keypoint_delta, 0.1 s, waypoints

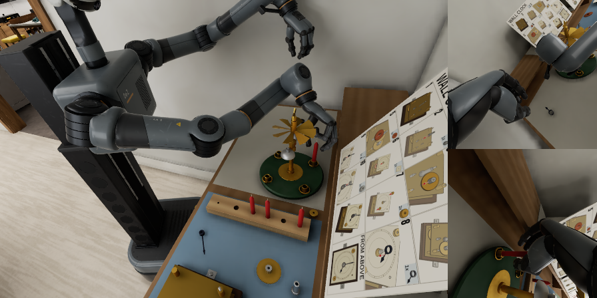R 225 529 574, -26 87 -42, 86 1 -52, 29, tips 16 24 123, 26 69 124, 6 69 125, -13 40 66. L 220 344 868, 0 100 -1, -63 1 77, 15, tips 17 -31 123, 25 -63 124, 6 -63 124, -13 -41 67. Base. Camera 629, -9 66 75, 99 14 0

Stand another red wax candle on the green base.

R500498500496499502503499497t500500500i500500500m500500500r500500499 L500500500503499496497499503t500500500i499501500m500500500r500500499 B500500500
